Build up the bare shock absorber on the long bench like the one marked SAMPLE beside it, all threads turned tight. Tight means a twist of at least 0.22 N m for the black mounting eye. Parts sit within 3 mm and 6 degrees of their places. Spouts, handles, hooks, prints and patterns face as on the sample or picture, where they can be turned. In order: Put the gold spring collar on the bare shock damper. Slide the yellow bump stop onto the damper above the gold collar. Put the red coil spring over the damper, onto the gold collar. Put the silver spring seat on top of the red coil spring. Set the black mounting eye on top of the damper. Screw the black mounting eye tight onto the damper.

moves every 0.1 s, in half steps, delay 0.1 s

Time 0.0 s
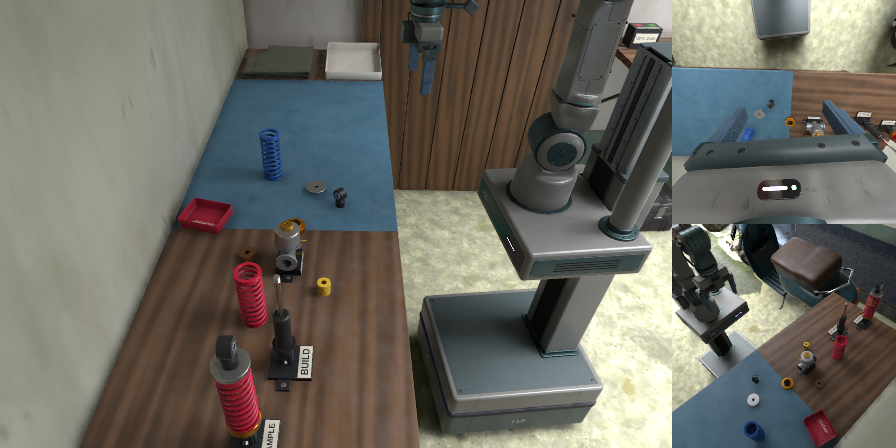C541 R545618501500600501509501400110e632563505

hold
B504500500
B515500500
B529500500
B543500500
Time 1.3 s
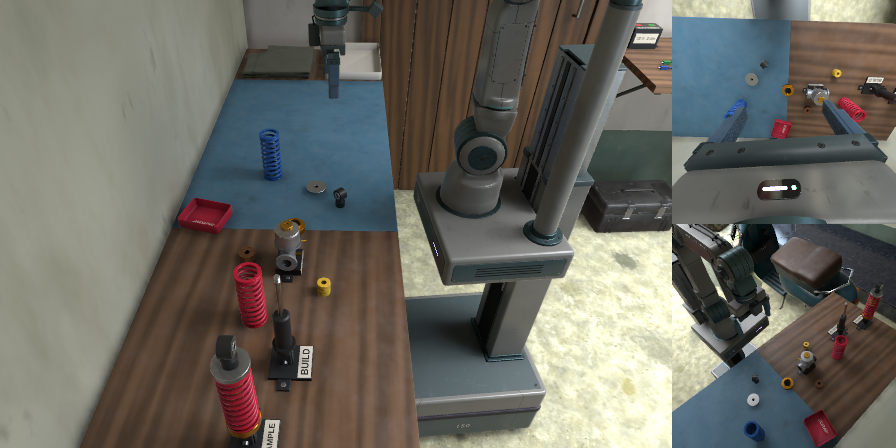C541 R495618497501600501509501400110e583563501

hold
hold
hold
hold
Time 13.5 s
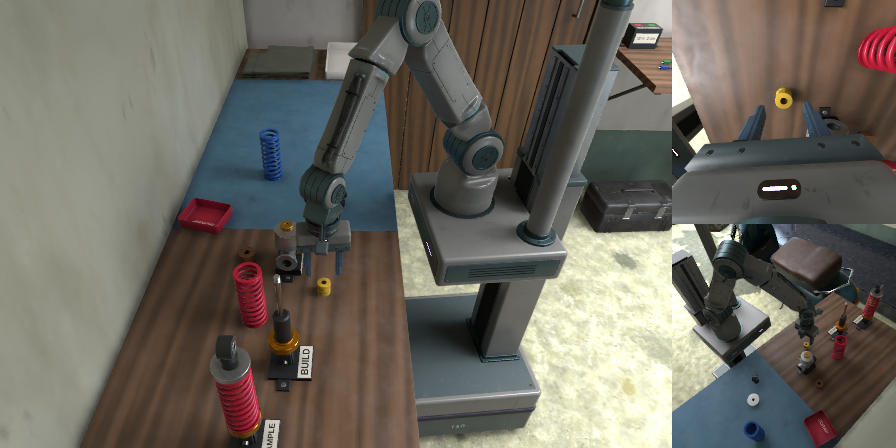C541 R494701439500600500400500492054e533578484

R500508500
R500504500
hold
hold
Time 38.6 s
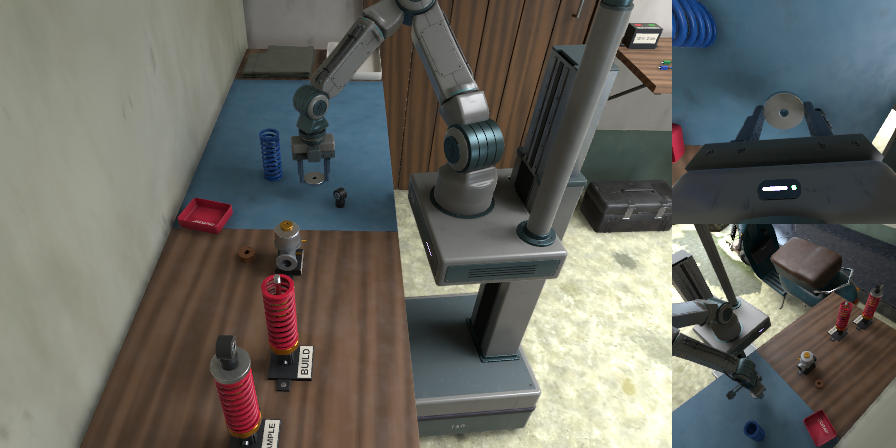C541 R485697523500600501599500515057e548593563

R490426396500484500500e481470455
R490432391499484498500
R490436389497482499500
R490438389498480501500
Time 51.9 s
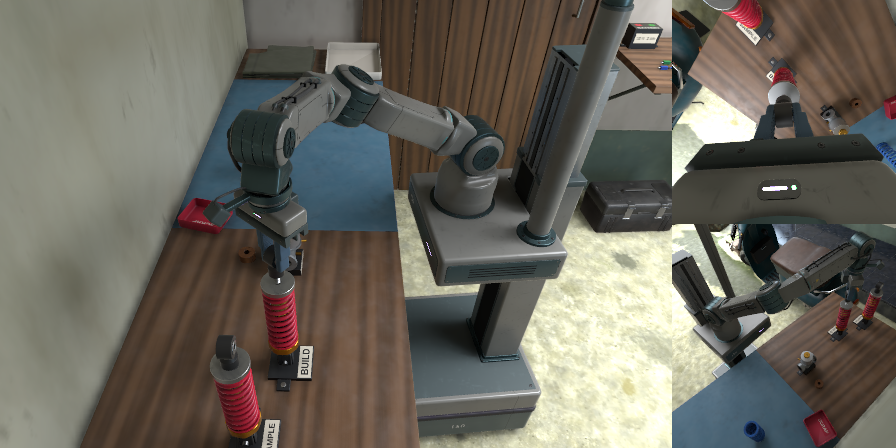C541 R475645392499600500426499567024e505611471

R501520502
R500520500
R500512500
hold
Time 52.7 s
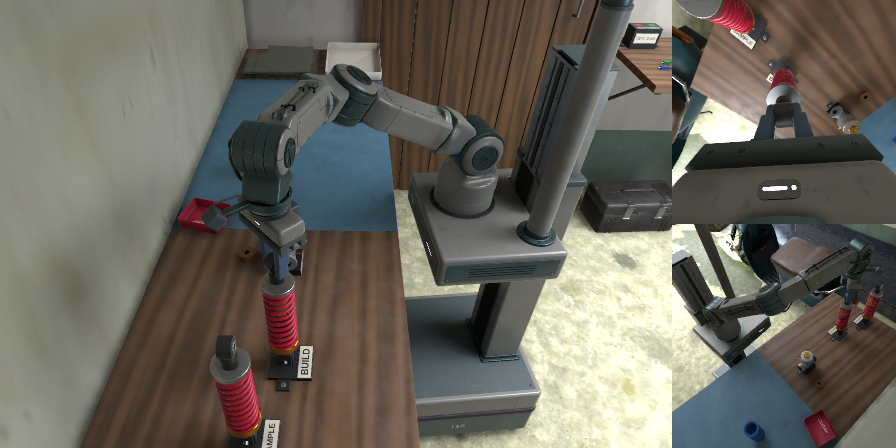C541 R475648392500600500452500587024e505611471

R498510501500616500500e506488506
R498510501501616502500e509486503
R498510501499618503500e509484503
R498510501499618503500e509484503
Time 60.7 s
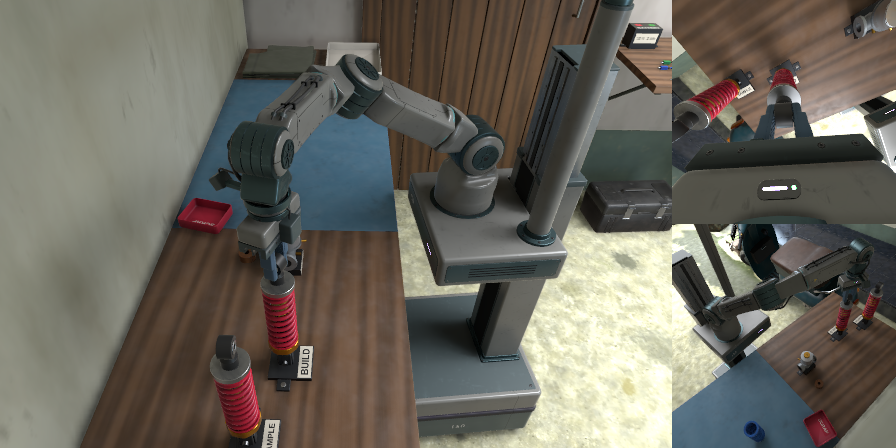C541 R475649392501600499561500579024e508606472

R499500503502622503500
R499500503502622503500e514484495
R498498504502620503500
R498498504502620503500
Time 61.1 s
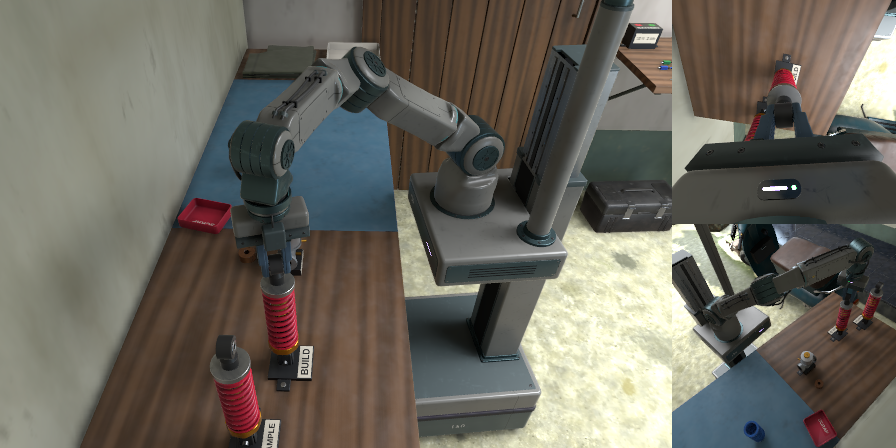C541 R475649392500600499600500503024e511602472

R498498504504622502500
R498498504504622502500e517484489
R498498504503622501500
R498498504503622501500
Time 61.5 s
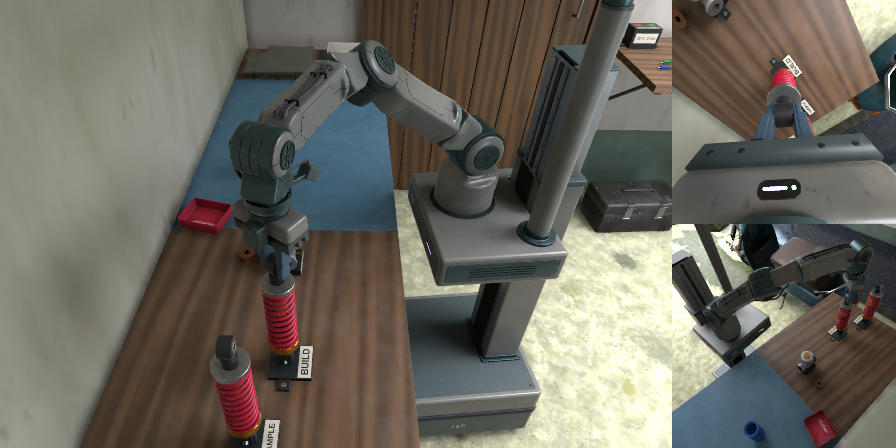C541 R475649392500600499564499424024e514598470

R498498504503622501500
R498498504503622501500e517490489
R498498504503622501500
R498496504501622502500
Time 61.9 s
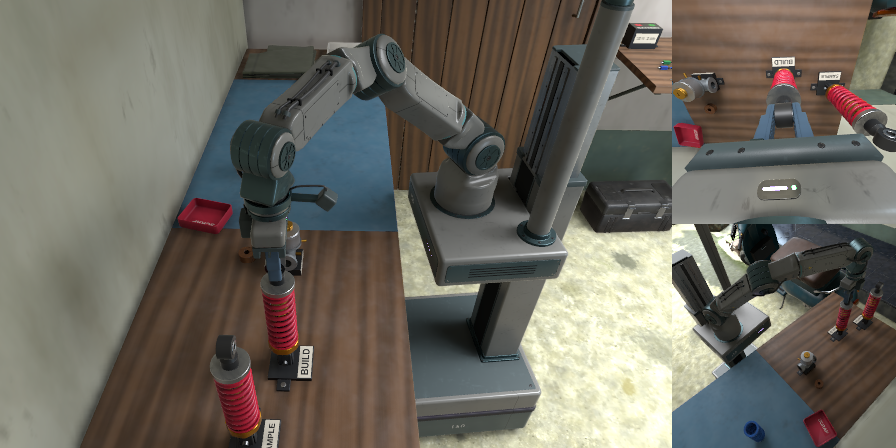C541 R475649392500600499480499402024e518595468

R498496504501622502500
R498496504501622502500e515492487
R498496504501622502500
R498496504501620502500
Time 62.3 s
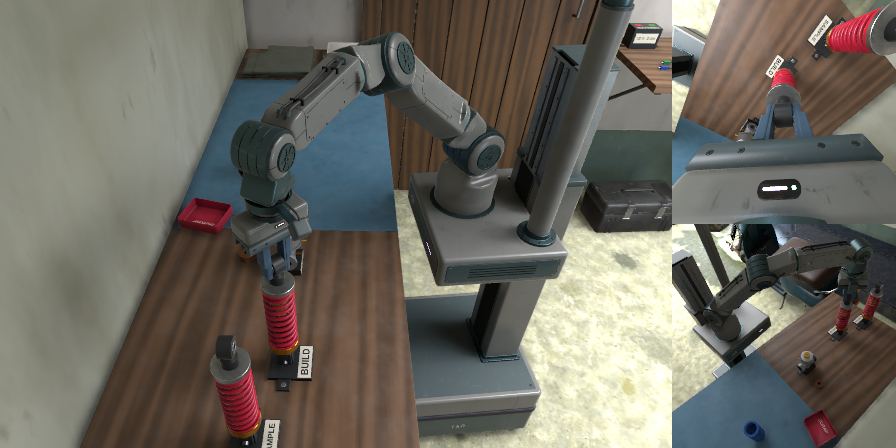C541 R475649392500600500411500454024e522593466

R498496504501620502500
R498496504501622502500
R497494502501596502500e510496493
R495494503501548502500
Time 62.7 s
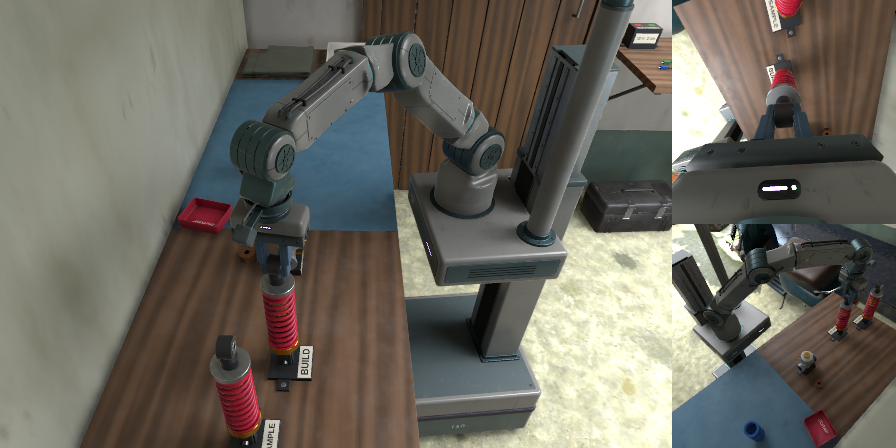C541 R475650392500600500406500534024e526591464

hold
hold
R495494503501500502528
hold
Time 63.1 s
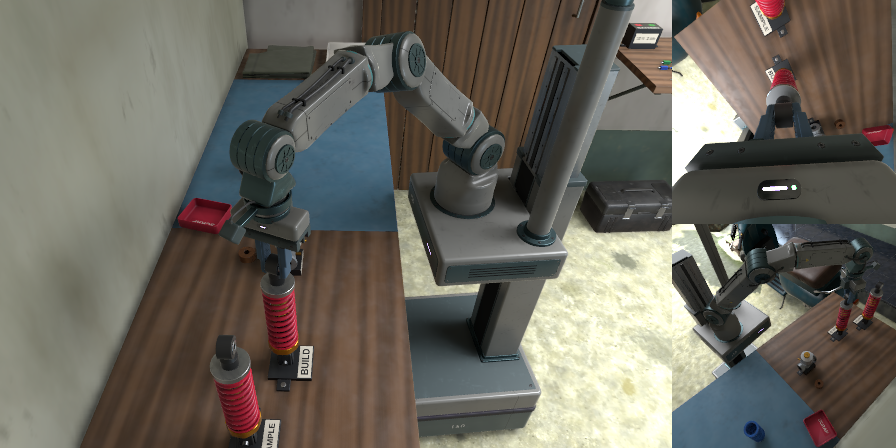C541 R475649392500600500408500540039e525591464

R499498503
R503502501500498500500
R502500499500490500500
R500500500500450500500
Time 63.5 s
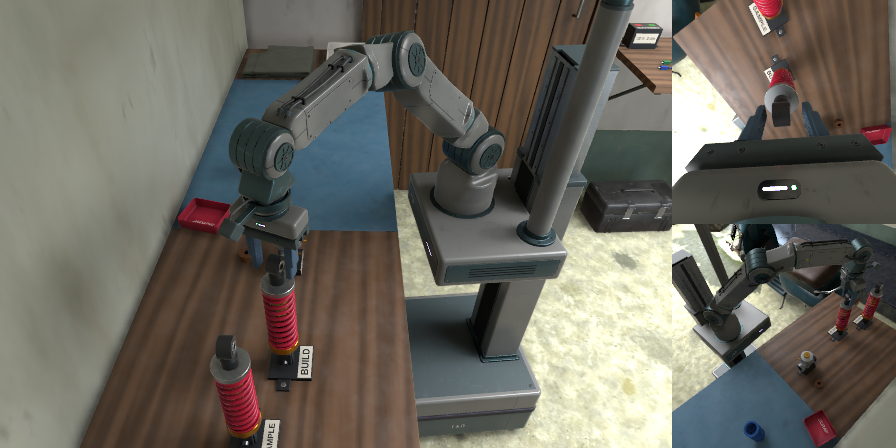C541 R474649392499600500407499537052e525591464

R500502500502406499500
R501500502502382499500
R500500500502378499500
R500500500500378500500e478512515
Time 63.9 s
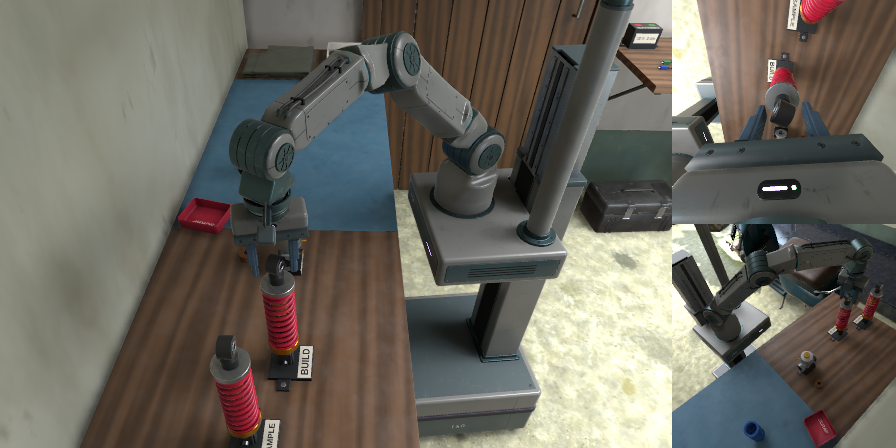C541 R474649392499600501408500461052e523592465

R500500500501378497500
R501500502501378497500
R502500499500378500500
R502500499500378500500e481514511
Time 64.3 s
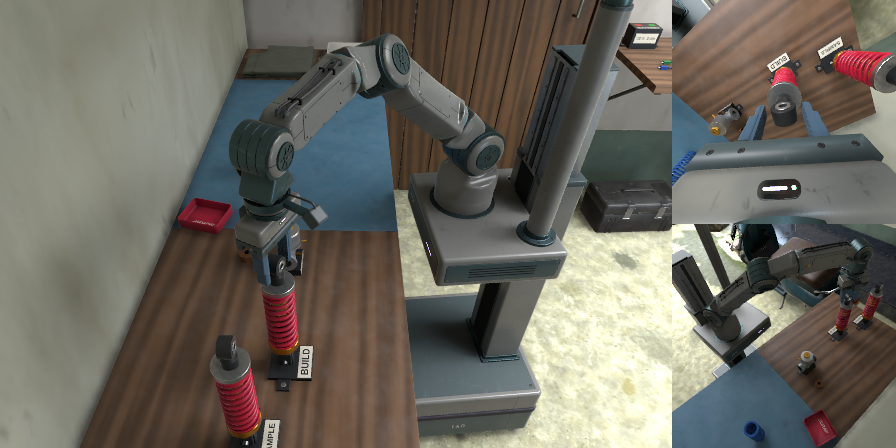C541 R475649392499600500484500401052e519595468

R498500501502380499500
R498502501502380499500
R502500499502378499500
R503500501502378499500e480518509
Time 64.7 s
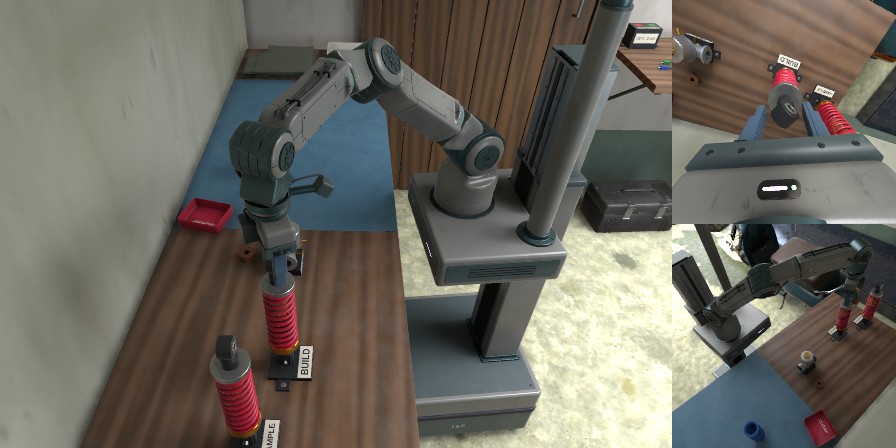C541 R475649392499600500558501419052e515598470

R500500500501378497500
R498502501501378497500
R502500499502378499500
R502500499500378500500e483518507
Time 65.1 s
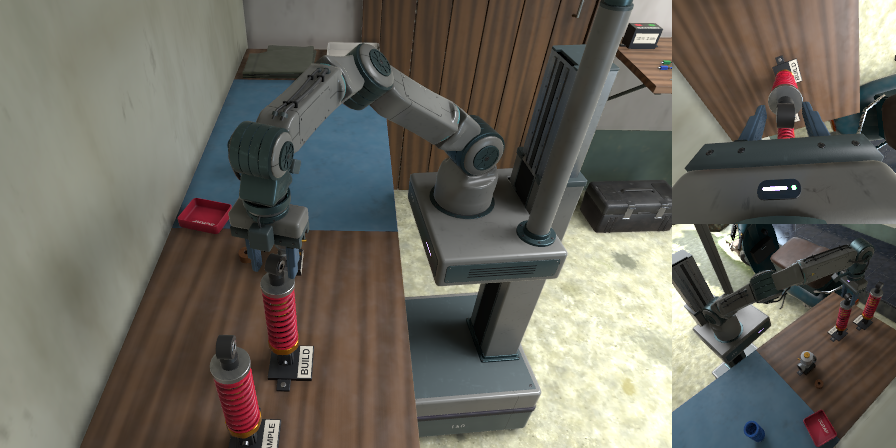C541 R475649392500600501600500495052e511602471

R500500500500378500500
R499500503500378500500
R503500501502378499500e485520503
R500500500502380499500
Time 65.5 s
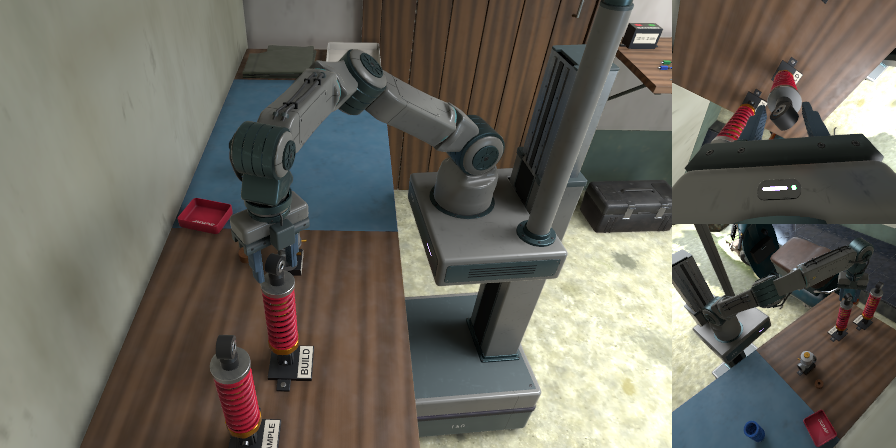C541 R475649392499600500566500575052e508606472

R497502499501380497500
R500500500501378497500
R503500501500378500500e485520503
R500500500500378500500
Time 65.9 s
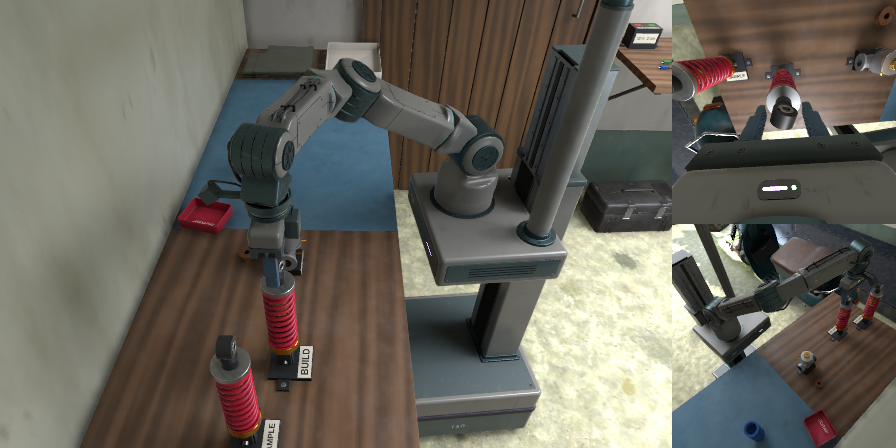C541 R475649392499600500483500599052e505610472

R500500500501378497500
R502500499501378497500e491518497
R502500499500386500500
R498500501500428500500
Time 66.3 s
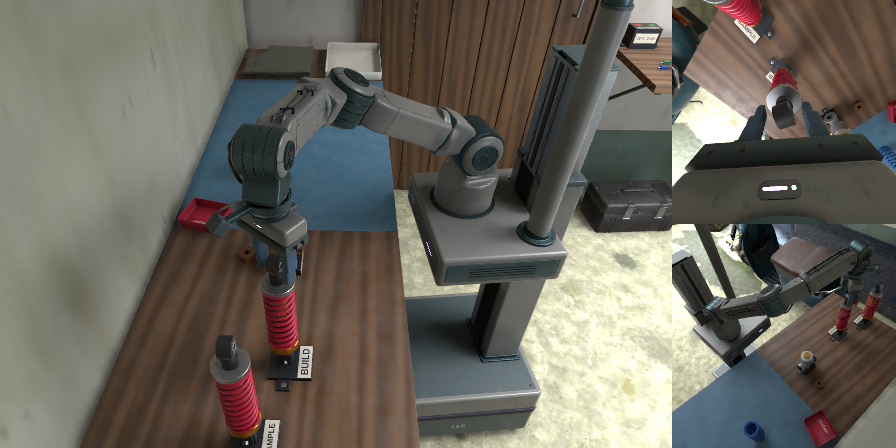C541 R474649392500600500413499550052e503613472

hold
R502500499500496500500
hold
R501500502500500500465
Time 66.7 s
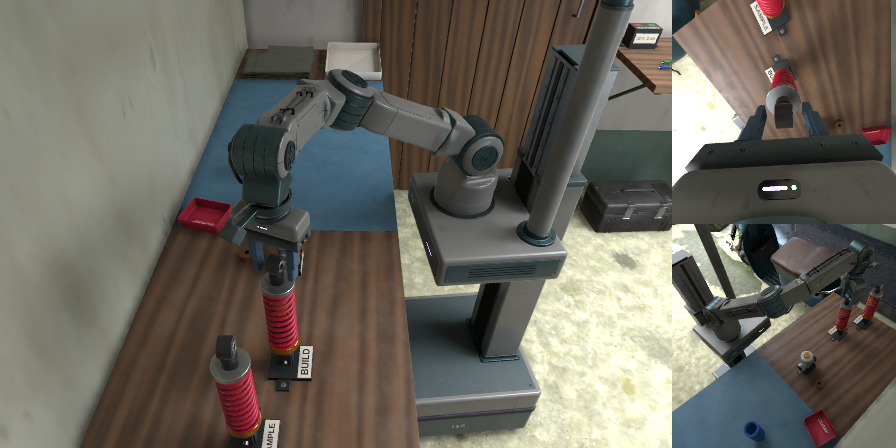C541 R475649392499600500408499539052e503613472

hold
hold
hold
R500498500500508500500
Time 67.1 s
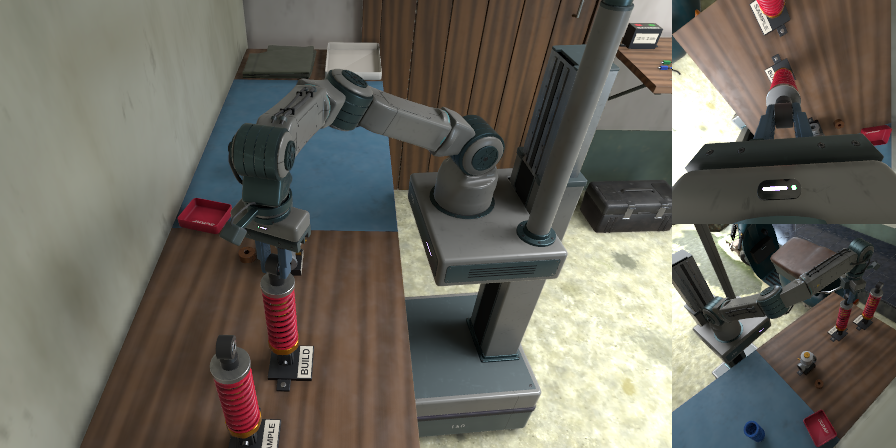C541 R475649392500600500408499539024e503613472

R500498500500550500500
R500498500498596501490e504490502
R500498500499618503500
R498498501499620503500
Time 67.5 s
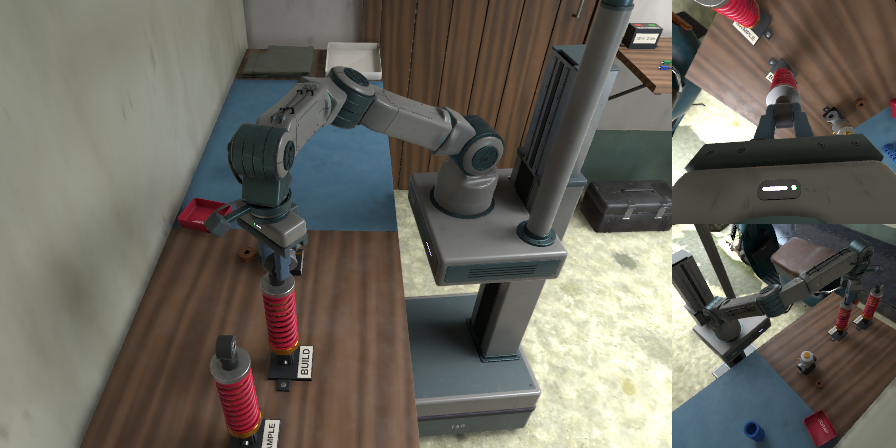C541 R475649392500600500444500583024e504611472

R498498501499622503500e510484501
R498498501499622503500
R498498501501622504500
R498498501502622503500e513480498
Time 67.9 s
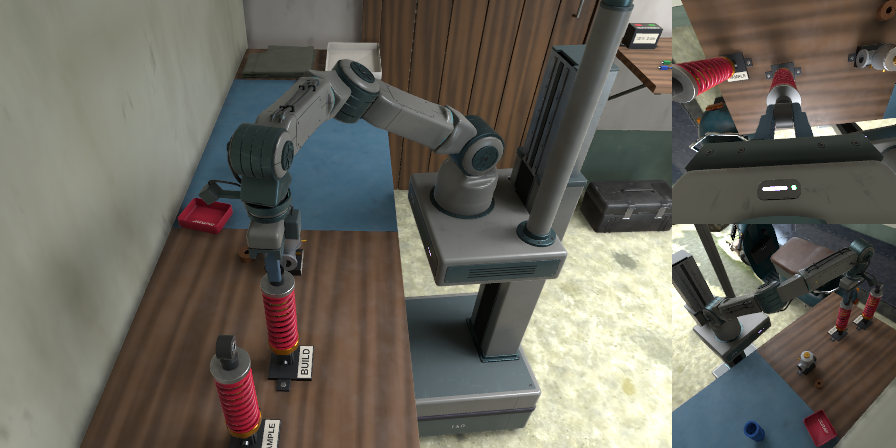C541 R475649392501600500530500595024e507608472

R498498501502622503500
R498498501502622503500
R498498504502622503500e516482494
R498498504502622503500
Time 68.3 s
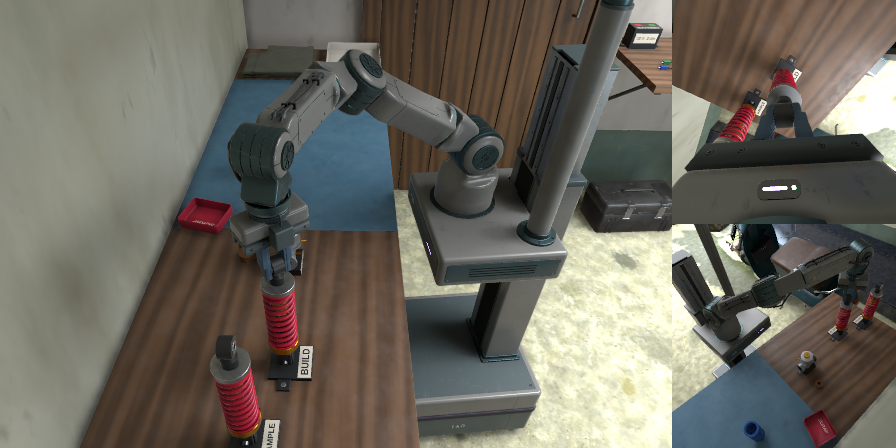C541 R475649392500600499593500536024e509604472

R498498504504622502500
R498498504504622502500e518484490
R498496504504622502500
R498496504503622501500
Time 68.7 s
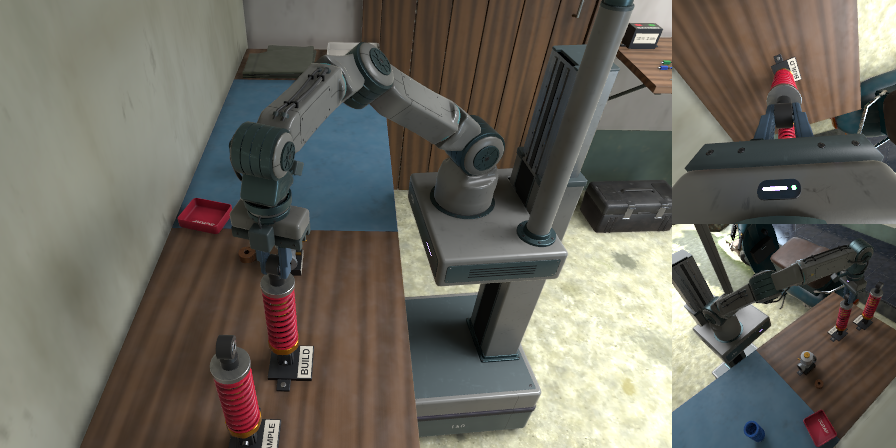C541 R475650392500600499586499450024e513600471

R498496504503622501500e517486489
R498496504503622501500
R498496504503622501500
R498496504503622501500
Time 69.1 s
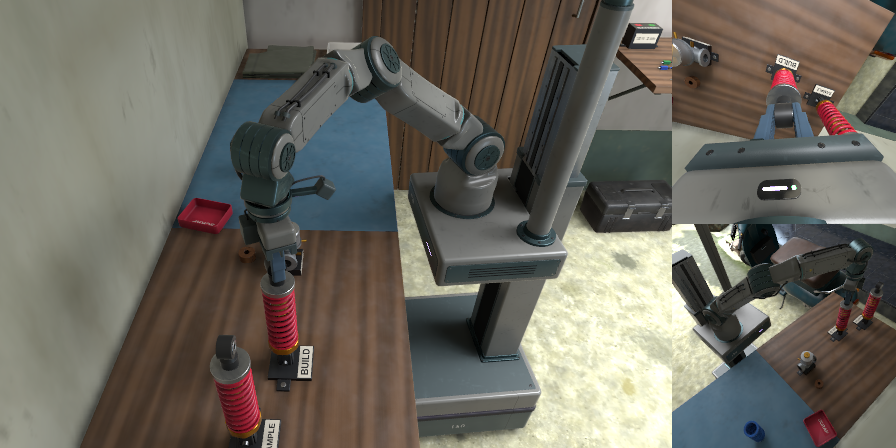C541 R475650392500600499515499401024e517596469

R498496504503622501500e517490489
R498496504501622502500
R498496504501622502500
R498494504501622502500
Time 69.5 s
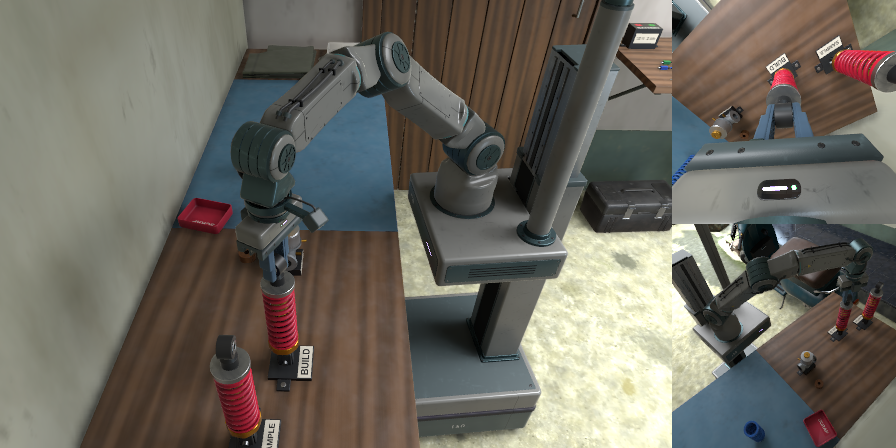C541 R475650392500600500432499427024e521593467

R498494504501622502500e515494487
R498494504501622502500
R497494502501622502500
R497494502501614502500
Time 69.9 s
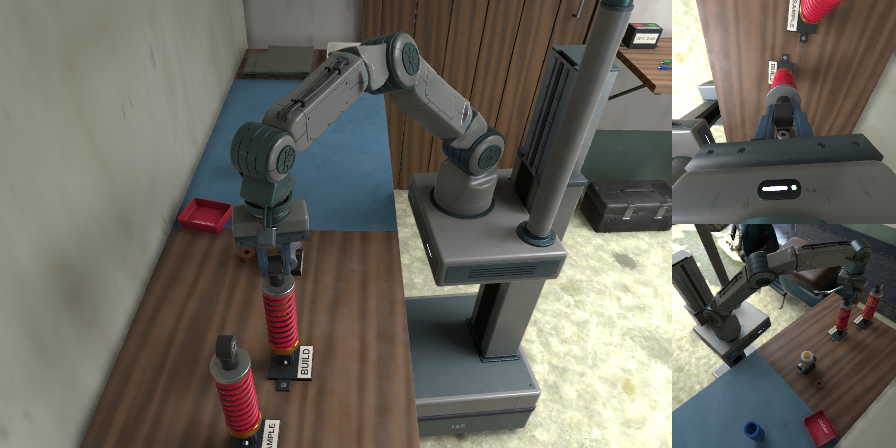C541 R475650392500600500400500508024e524592465

R497494502501574502500
hold
hold
hold
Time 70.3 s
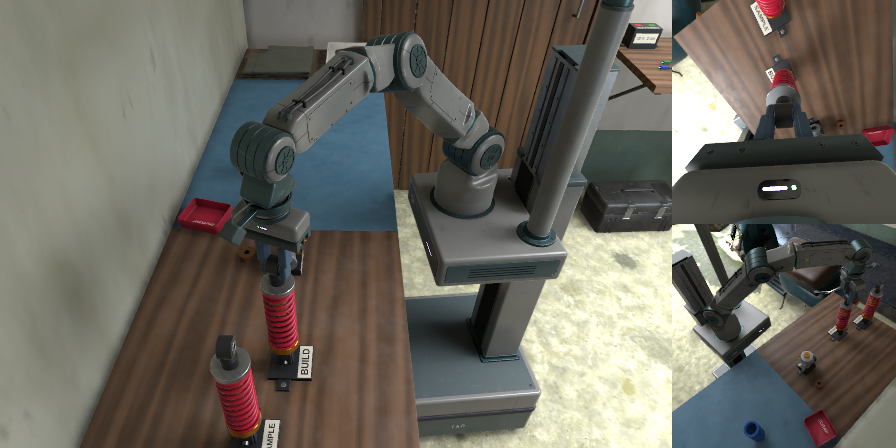C541 R475650392500600500408500539024e526591463

R495494503501500502528
hold
hold
hold
R502500499500472500500
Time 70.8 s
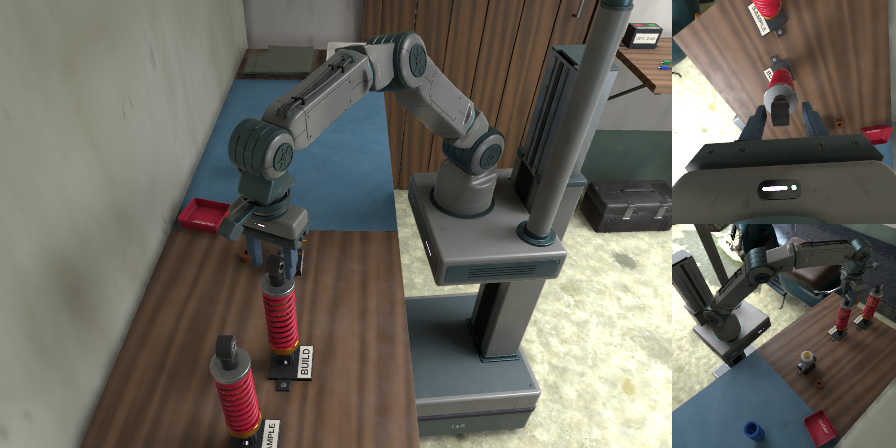C541 R474649392499600500408499540052e526591463

R503500501500424500500
R501500502502390499500e478508515
R500502500502380499500
R498500501501378497500
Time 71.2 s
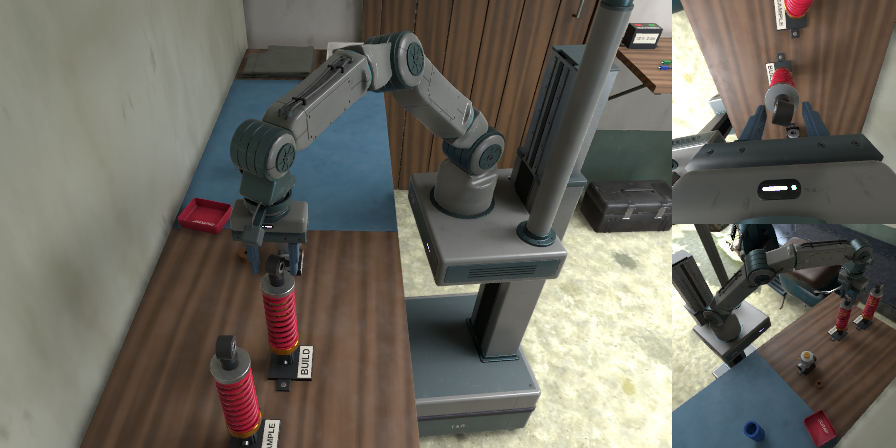C541 R475649392499600500402499483052e523592466

R503500501501378497500
R500500500500378500500e482514512
R500500500500378500500
R500500500502380499500
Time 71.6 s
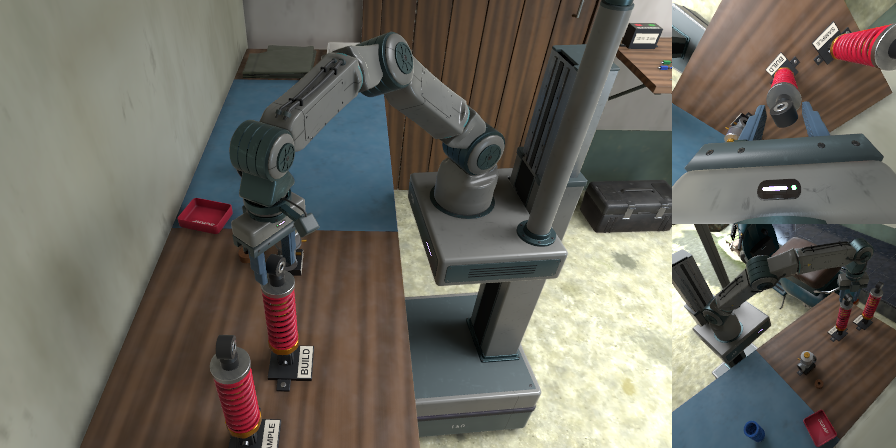C541 R475649392499600500453500412052e519595468

R500500500502380499500
R500500500502378499500e478516510
R501502502501378497500
R500502500501378497500
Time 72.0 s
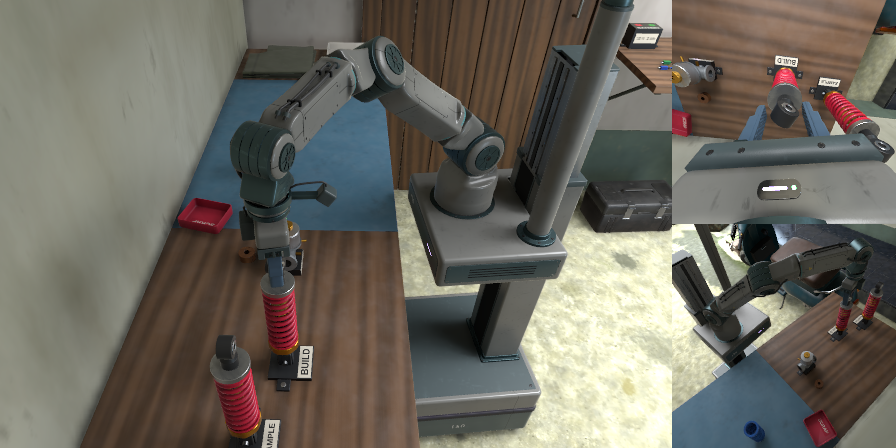C541 R475649392499600500539501408052e515598470

R502500499500378500500
R500498500500378500500e481518508
R501500502502378499500
R500502500502378499500
